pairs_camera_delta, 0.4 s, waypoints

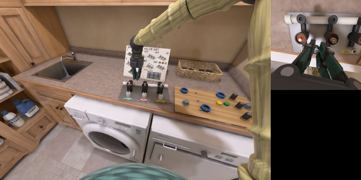R 10 -100 730, 0 77 64, 93 24 -29, 14. Base. Camera 558, 0 -76 -65

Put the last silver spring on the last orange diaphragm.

position x=-55 y=+2 z=+24 rotation rx=+0.4 ry=-11.2 rz=-9.0 grip=-14 | base forward=+0 left=+0 turn_left=+0.0
